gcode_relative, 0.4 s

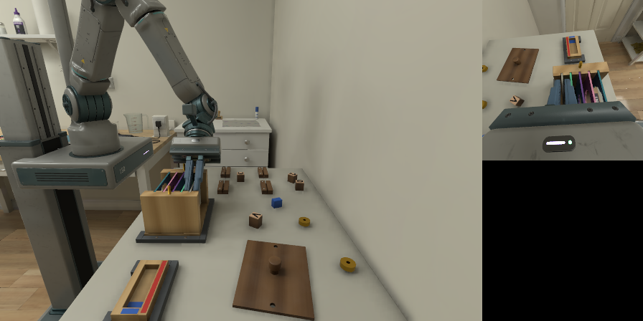R 457 -325 97, 1 -77 -64, -100 -1 0, 8. Base. Camera 564 -781 316, -1 95 -32, 100 1 1

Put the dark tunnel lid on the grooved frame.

G91 G1 X0.1 Y0.0 Z7.7 A0.0 B0.0 C0.0 S8.8
